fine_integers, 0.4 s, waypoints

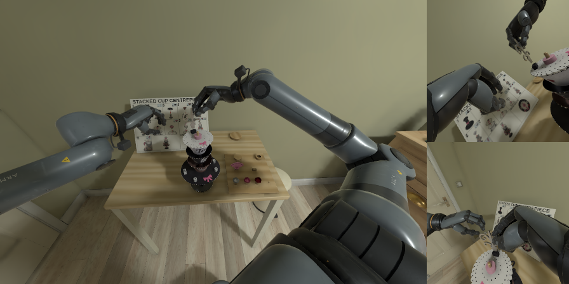R 522 -251 1083, 10 76 -64, 99 -3 12, 0, tips 16 40 122, 24 53 124, 6 52 124, -13 42 57. L 599 -130 1023, 29 -50 -82, -40 71 -58, 19, tips 17 -29 123, 25 -65 124, 6 -65 124, -13 -40 67. Base. Head -34 39. Camera 121 -48 1305, 65 -44 -62, -56 -83 0
52209,-25063,108343,-17199,-17668,-9268,0,1639,3988,12235,2406,5338,12418,560,5175,12419,-1346,4192,5715,59928,-12993,102328,-7239,27542,-8673,1931,1666,-2920,12320,2516,-6495,12408,560,-6507,12443,-1310,-4015,6657,0,0,0,-5922,6734

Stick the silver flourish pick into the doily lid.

52157,-25023,107736,-17217,-17680,-9282,0,2257,7520,10164,2206,3331,11399,560,3219,11202,-1323,4115,5758,59960,-12973,102332,-7242,27538,-8673,1894,1672,-2911,12319,2498,-6502,12406,560,-6513,12440,-1312,-4014,6667,-5,-1,-2,-5915,6734
